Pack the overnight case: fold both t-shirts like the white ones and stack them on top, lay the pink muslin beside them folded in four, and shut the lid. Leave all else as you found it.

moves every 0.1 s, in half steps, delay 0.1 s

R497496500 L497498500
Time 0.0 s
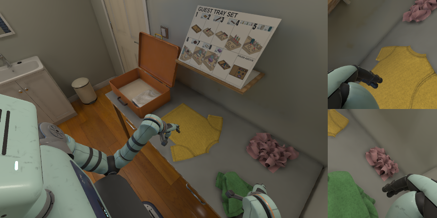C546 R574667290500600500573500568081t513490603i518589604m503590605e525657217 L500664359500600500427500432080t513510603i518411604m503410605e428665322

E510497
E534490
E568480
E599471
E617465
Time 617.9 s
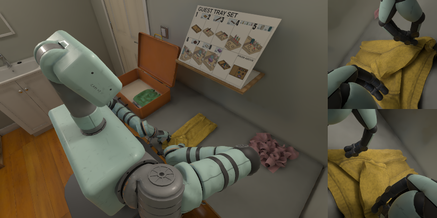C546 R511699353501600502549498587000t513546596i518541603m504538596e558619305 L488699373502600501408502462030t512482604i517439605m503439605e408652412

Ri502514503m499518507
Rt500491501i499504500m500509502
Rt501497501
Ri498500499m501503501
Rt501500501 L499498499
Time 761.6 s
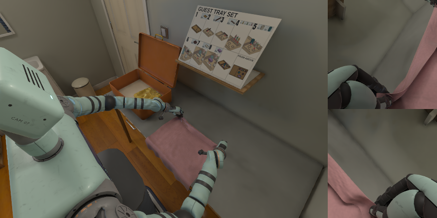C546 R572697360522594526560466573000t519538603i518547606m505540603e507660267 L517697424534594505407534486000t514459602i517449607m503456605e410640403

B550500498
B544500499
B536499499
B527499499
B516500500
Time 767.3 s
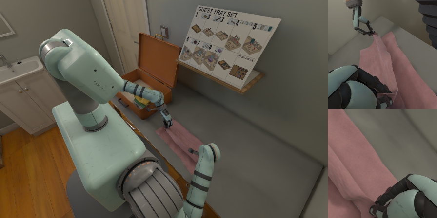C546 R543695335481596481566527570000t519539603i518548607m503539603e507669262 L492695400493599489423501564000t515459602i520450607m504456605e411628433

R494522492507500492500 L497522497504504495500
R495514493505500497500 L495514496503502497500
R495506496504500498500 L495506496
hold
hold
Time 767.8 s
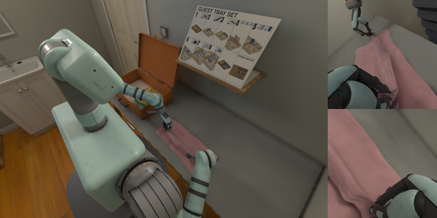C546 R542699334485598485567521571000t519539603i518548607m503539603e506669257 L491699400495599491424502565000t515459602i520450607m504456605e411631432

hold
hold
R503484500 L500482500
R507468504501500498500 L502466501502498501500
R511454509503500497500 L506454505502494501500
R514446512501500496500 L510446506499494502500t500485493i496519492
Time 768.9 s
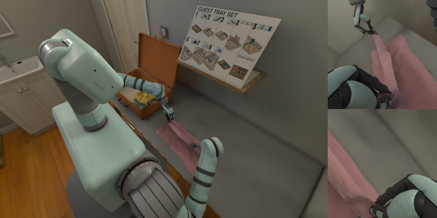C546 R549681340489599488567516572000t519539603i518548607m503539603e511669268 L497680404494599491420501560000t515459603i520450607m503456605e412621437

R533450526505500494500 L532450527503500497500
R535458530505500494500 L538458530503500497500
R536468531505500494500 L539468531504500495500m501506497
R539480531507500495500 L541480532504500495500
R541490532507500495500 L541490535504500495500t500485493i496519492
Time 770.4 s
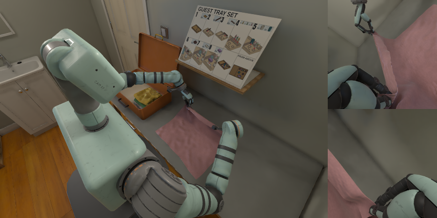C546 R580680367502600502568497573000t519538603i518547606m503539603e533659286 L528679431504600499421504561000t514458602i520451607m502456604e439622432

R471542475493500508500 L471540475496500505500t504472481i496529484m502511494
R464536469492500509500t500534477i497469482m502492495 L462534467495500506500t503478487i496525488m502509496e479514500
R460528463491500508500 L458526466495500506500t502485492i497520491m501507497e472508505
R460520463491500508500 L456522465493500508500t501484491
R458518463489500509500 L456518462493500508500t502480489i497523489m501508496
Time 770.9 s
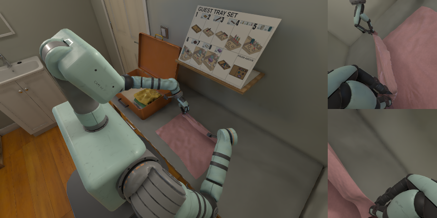C546 R572690360495600495568507573000t519538603i518547607m503538603e527662281 L520690424499600495421502561000t514458602i519450607m503457605e435627431

R455514461489500509500e480512477 L456514459493500508500t503476486i498526487m501509495
R455512461489500509500 L455512461493500508500t504473483i497529485m502510494
R456512459489500509500 L455510461493500508500t505470479i497531483m502511493
R457512461491500511500 L455510461495500506500t505469478i497532483m502512493
R456510462492500509500m502491494 L455510461495500506500
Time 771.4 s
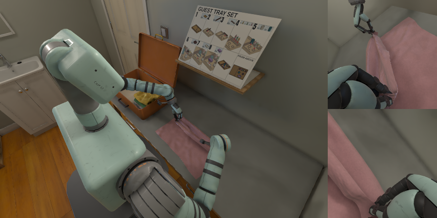C546 R558695348486598485567521571000t519538603i518547607m503539603e519667273 L506695412492599489420500560000t515458602i520450607m504456605e423629432

R456508462491500508500 L455508461493500508500m500513492
R455508461491500508500 L456506462493500508500i496532482
R456508459491500508500 L455506461495500506500
R459506462491500508500 L456506462495500506500
R465504470493500508500 L465504470495500506500
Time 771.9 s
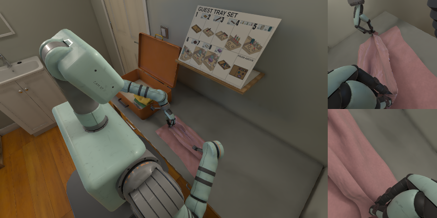C546 R547697338480595478566530569000t519538603i518547607m503539603e511669268 L495697403487598484420499560000t514458602i519451607m503456605e417630433

R476502479495500506500 L477500480
R489498488 L488500490499502502500t504471480i496530484m501512493
L495498496t503477487i496525488m501509495
Lt501484492i497521491m501507496
Lt501487494i497518493m500506497
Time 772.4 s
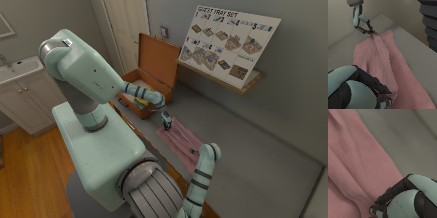C546 R543698335477594475565534568000t519538603i518547607m503539603e507670266 L491698399484597483420498561000t515458603i520451607m504456605e413630433

hold
R500498497
hold
Lt500486493
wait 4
R495498496 L495498493
R491500492501500498500 L491500489501502498500
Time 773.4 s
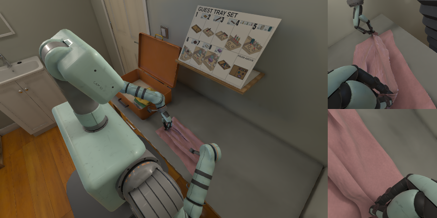C546 R543698335477594475565534568000t519538603i518547607m503539603e507670266 L491698399484597483421498561000t515459603i521451607m502457605e413630433

R489502488503500497500 L488502490501504496500
R489502488504498495500 L486502488501504496500
R491504489507498495500 L489504488504502495500
R494504492508500494500 L492504491505502494500
R494506492508500491500 L494504495507504492500
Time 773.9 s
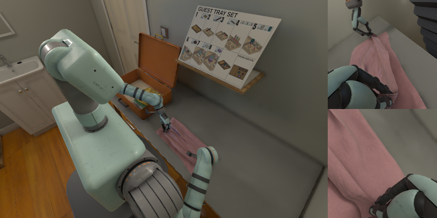C546 R540699332480596479565529570000t519538603i518547607m503539603e504670260 L488699396488598485422500563000t515459603i521451607m502457605e410631432

R494508495511500491500 L495506496507504492500
R495508493511500491500 L495508496507504492500
R497508495511500491500 L495508496507502492500
R497508495508500494500 L497506497505502494500
R498506496505500494500 L500504497504502495500
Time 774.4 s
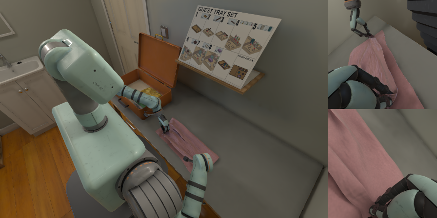C546 R539702332489599488567517572000t519538603i518547607m503539603e502668252 L487702396494599491424502565000t515459603i521451607m502457605e407632431

R500504497
L498498499
hold
hold
Lt501482491i495521491m502507496
Lt502477486i495525488m502509494
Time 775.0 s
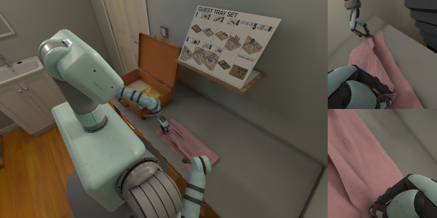C546 R539702332491599490567514572000t520538603i518547607m503538603e502668251 L487703396496600492425502566000t515459603i521451607m502457605e407633431

R501500496503502497500 L500498500501502498500t502474484i495527487m501511494
R501502496504502495500 L500500500503504497500t502475485m500511494
R500504497508502494500 L500500500504506495500t501478488i496524489m499510495
R500504497509504492500 L502500501504510495500t500482490i496522490m498508495
R501504496509504489500 L502502501504510495500t500486493i497519492m499506496
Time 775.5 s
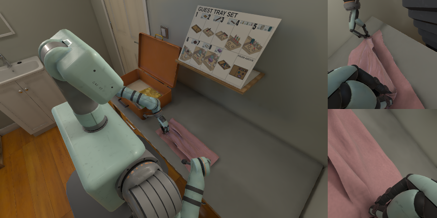C546 R539703332493600493569509572000t520538603i518547607m503538603e501668249 L487703396498600494426503568000t515459603i520450607m504456606e407633430

R501506496509504489500 L502502501504508493500
R500504497508502494500 L500500500504506495500t501484492i497521491m501507496
R500502497505502494500 L500500500503504497500t501480489i495522490m502508495
Lt502477487i496525488m502509495
L498498499501502498500t504474484i498529486m501511494
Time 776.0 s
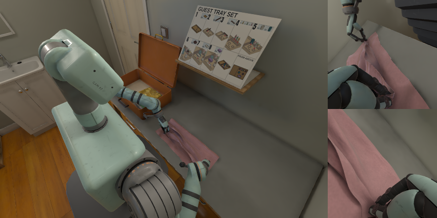C546 R540704332501600501571499570000t520538603i518547607m503538603e498667245 L488704397502600497432504573000t513459603i517450607m503456605e407634430

R501498498500500500500 Lt502477487i498526488m500510495
Lt502474483i496528486m499511493
Lt501477487i496526488m499510494
Lt501481490i497524490m501508496
Lt502477487i497526488m501509495
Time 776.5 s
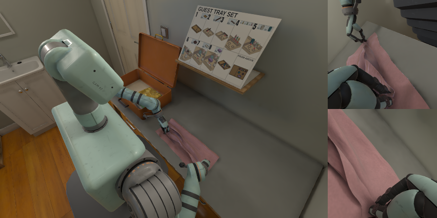C546 R540704332501600501571498570000t520538603i518547607m503538603e498667245 L488704397503600497432504573000t515459603i519450607m503457605e407634430

Lt502474484i496529486m500511494
Lt503471481i496531484m501511493
Lt504468477i496533482m501513492
hold
hold
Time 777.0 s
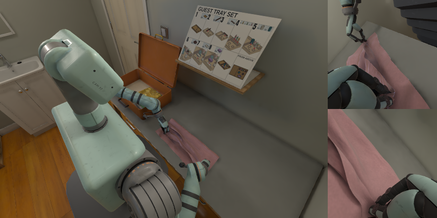C546 R540704332501600501571498570000t520538603i518547607m503538603e498667245 L488704397503600497432504573000t515459603i519450607m503457605e407634430

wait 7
Lt505468477
hold
hold
hold
hold
R500500497 L497498500500496500500
R498500496t498529482i497473486m501494496 L496498502500494500500t504474483i496528486m502510494
R497500495501500498500t495511495i499488494m500503500 L496498502500492500500t501492495i498514494m502502498
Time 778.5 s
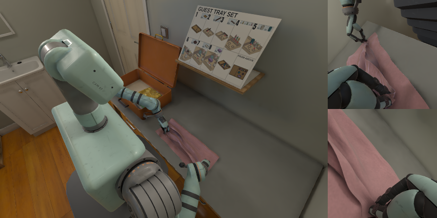C546 R539704332501600501571498570000t520538603i518547607m503538603e497667245 L488704397503600497431504572000t513458603i519451607m502457605e406634430

R497500495t493498500i500496498m500507502 L494496500500488500500t499505501i498506498m500499500
R497500492t492489501i500504498m500513502 L492496501500488500500t498514502i498498498m499493500
R495500493t491492502i500499499m500507502 L492498501500488500500t497511502i497503498m499496500
R494498495501500498500t493488501i500505499m500509501 L494498500500488500500t497515501i498498498m500491500e489494501
R494498495t498495500m500503500 L494498500498488499500t499505500i499499498m500497500
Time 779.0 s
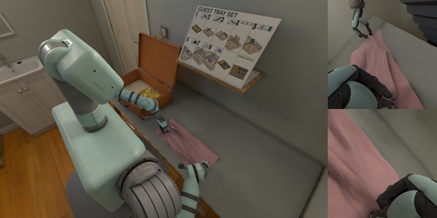C546 R539705331502600502571497570005t513531604i518549605m503549605e496666244 L486704397503600497425504566005t513468604i518450606m503452605e404634429

R495498493501500498500t501492500i499510499m500507500 L494498500501488498500t500506500i499493498m500493500
R494498495501500498500t502499500i500503500m500501500 L494498500501488498500t501501500i500495499m500498500
R495498496t502493500i500506501m500506500 L493496499500488500500t501506500i500491501m500493500
R495498496t501495500i500502501m500503500 L493496499500486500500t500503500i501497502m500497500
R494498495t501490500i500506501m500507500 L493498499500484500500t500507500i501494501m500493500
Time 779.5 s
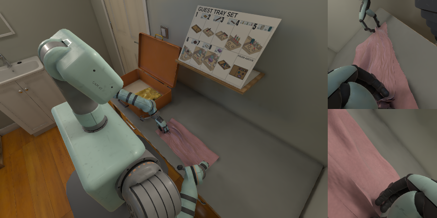C546 R537705330503600503571495570019t512524604i518556605m503555606e495665242 L485704398504600497418505557019t513476605i517444604m503445605e400634429

R494500495t500494500i500501500m500502500 L494498500500484500500t500503500i501499501m500497500
R494500495t500490500i500506500m500506500 L494498498500486500500t500507500i500495500m500494500
R494498495t500493500i500502500m500502500 L494498498500486500500t500502500i500499500m500498500
R495498496t500488500i500506500m500506500 L493498499500484500500t500507500i500494500m500494500
R495500496t500493500i500502500m500502500 L493498499501484498500t500504500i500498500m500499500
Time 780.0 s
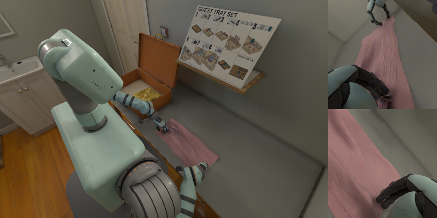C546 R536705329503600503571496570035t513515604i518563606m503563606e494665241 L484704398504600498410505544033t512483604i518438605m503437605e396636426

R495500496t500489500i500506500m500506500 L494498500501486498500t501509500i500494500m500494500
R494498495t501493500i500502500m500502500 L493498499500486500500t501505500i500498500m500499500
Rt501491500i500505500m500505500 L496498499500488500500t501509500i500495500m500495500
R498500496 L497498500500492500500t501508500
L497498500500496500500
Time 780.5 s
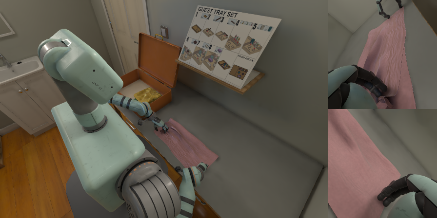C546 R535705328503600503571495570053t513503604i518569606m503569606e493665240 L482704398505600498405505531047t513491604i518431605m503431605e391639422

Rt500499500
Rt499501500 Lt500503500
Rt499502500 Lt499502500
Rt499503500
Rt499503500 Lt499496500i500503500m500502500
Rt499504500 Lt500488500i500507500m500504500
Rt499505500 Lt501480498i500511499m500506499
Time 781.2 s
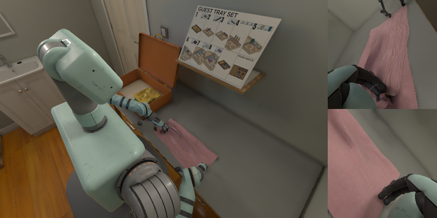C546 R535705328503600503571496570054t513504604i518570606m503570606e493665240 L482704398505600499405505530048t513492605i518432605m503431605e391639422

Rt499505500 Li500510499m500506499
Lt500490498i500507499m500506499
R500498500501500498500t499505501 Lt500497500m500506500
Lt499501501
Lt499503501
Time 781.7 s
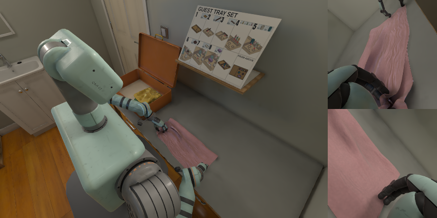C546 R535705328503600503571495570051t512507605i518570606m503570606e493665240 L482705398505600498405505530023t513477603i518443604m503440604e391639422

R501500498t500504500 Lm500502500
hold
Li500500501
hold
Lt500501501
hold
Lt500501500m500501501
L500500497502500504500i500501500
L500502497502500507500t500500499
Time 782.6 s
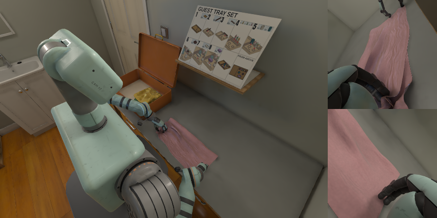C546 R535705328503600503571495570049t512509605i518570606m503570606e493665240 L482705398504600499405505530024t513480604i518443605m503442605e391639422

Rt500502500 L497500495m500501500
L492500493t500500501
Rt500501499 L490500494t500500501
L487500491
L484500491t501500500i500501500m500501500
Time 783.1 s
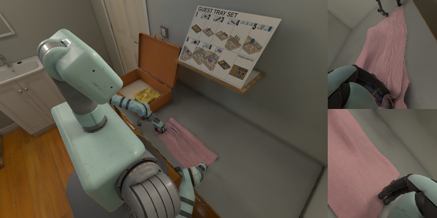C546 R535705328503600503571495570049t512509604i518570606m503570606e493665240 L480705397502600499405502530023t512479604i518443605m503443605e390639422

L482500490
L484500491m500502500
L490500494
Rt500501501
L497500497i500501500
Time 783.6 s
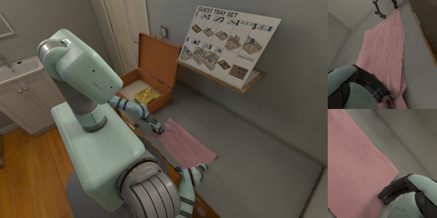C546 R535705328503600504571495570049t513509604i518570606m503570606e493665240 L477705395502600499405502530022t512479604i518444605m503444605e387639421

hold
hold
L498492499m501500500
Rt501500500 L498484499500498500500i500499500m500499500
L503476500t500506500i500493500m500493500
L504470501500496500500t500513500i500485500m500485500
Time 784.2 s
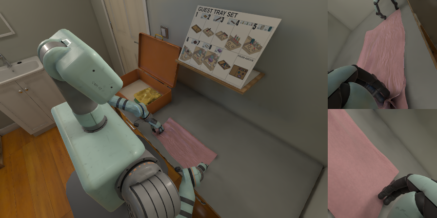C546 R535705328503600503571495570049t513509605i518570606m503570606e493665240 L477702395502600499404502529025t513480604i518442605m503442605e387638421

L508468499500494500500t500515500i500485500m500485500
L510470498500494500500
L510476498500496500500
Rt500499500 L508484499500496500500t500502500m500498500
L507490498500498500500
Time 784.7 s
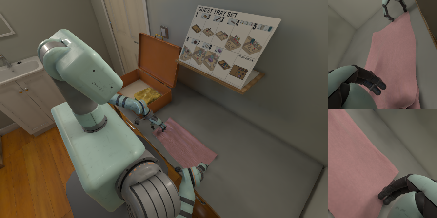C546 R535705328503600503571495570049t513509605i518570606m503570606e493665240 L479696395502600499403502525054t513494604i518428606m503428605e387637422

hold
hold
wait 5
L501498498500498500500t500496500i500501500m500501500
Lt500490500i500505500m500503500
L500498497500496500500t500498500i500501500m500501500
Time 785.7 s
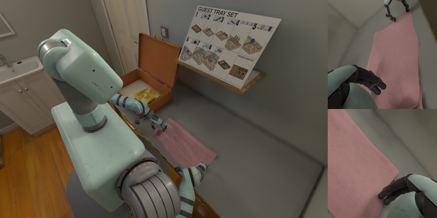C546 R535705328503600503571495570050t513508604i518570606m503570606e493665240 L479695395502600499403502523052t513493604i518428605m503427605e388638422

L498500499500494497500t501487499i500508499m500505499
L498502499500494497500t500499500i500502500m500502500
L498502496500492497500t500496500i500503500m500502500
Rt500499500 L498504496501492498500t501485497i500510499m500507499
L500506497500494500500t500498500i500505500m500505500
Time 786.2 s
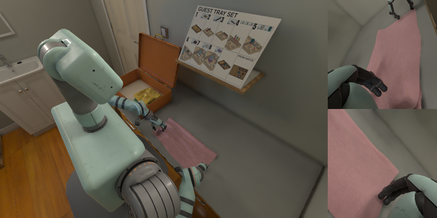C546 R535705328503600503571495570050t513508604i518570606m503570606e493665240 L479696395504600499402504518039t513485604i518434605m503431605e386640420

L498506499498494499500m500505500
L498506499500494497500t499500500i500501500m500501500
L498510499t500489498i500507499m500503500
L500512497501498498500t500501500i500501500m500501500
L498518499500498500500m500502500
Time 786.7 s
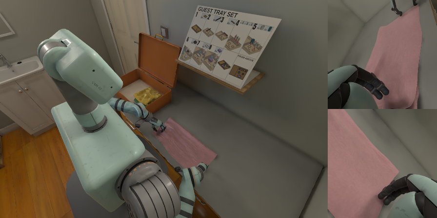C546 R535705328503600504571495570050t513508604i518570606m503570606e493665240 L479700395505600499401505513021t513475603i518443605m503438605e384643416

L498522499
L498518499i500498500
L498512499
hold
L500500500
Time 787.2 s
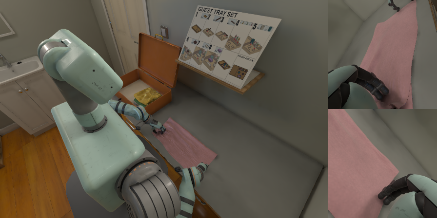C546 R535705328503600504571495570050t513508604i518570606m503570606e493665240 L479704395505600499401505512029t513481604i518439605m503439605e384644415

hold
hold
L501498498502500501500
L500500497502500504500t500503501i500498500m500498500
Lt500504501
L496500499t500506501i500497500m500497500
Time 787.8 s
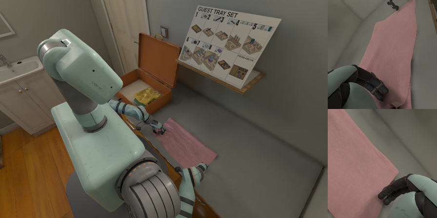C546 R535705328503600504571495570050t513508604i518570606m503570606e493665240 L479705395503600500401503512031t513482604i518438605m503438605e385645415

L493500499t500508500i500497500m500497500
L493500499
Rt500498500 L492500501t500511500i500496500m500496500
L492500501t500509500i500498500m500498500
L492500501t500512500i500495500m500495500
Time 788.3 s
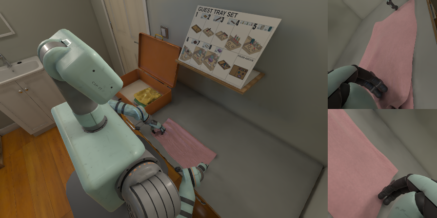C546 R535705328503600504571495570050t513508604i518570606m503570606e493665240 L477705395503600500401503512041t513487604i518434605m503434605e384644415

L492500501t500509500i500498500m500498500
L492500501t499513499i500494500m500494500
Rt499499500 Lt499509499i500497500m500497500
L493500502t499512499i500494500m500494500
L492500501t499509499
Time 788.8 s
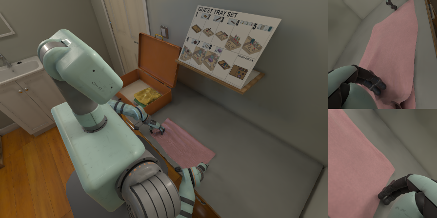C546 R535705328503600504571495570050t514508604i518570606m503570606e493665240 L476705395503600500401503512057t513498604i518428605m503428605e383643415

Lt499508499i500496500m500496500
Rt498499500
L498498499t500502500
Lt500499500
L500498500t500497501i500502500m500501500
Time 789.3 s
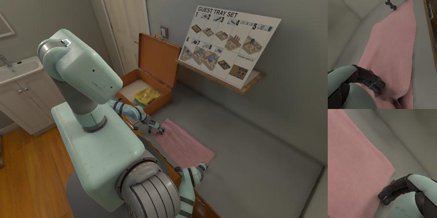C546 R535705328503600504571495570050t513508604i518570606m503570606e493665240 L474705395503600500401503512069t512505603i518424605m503424605e382643415

Lt501488502i500506500m500503500
Lt501481502i499510500m500506500
Lt501479501i499510500m500506500
Lt501486500i500506500
Lt500492499m500503500
Li500502500m500504500
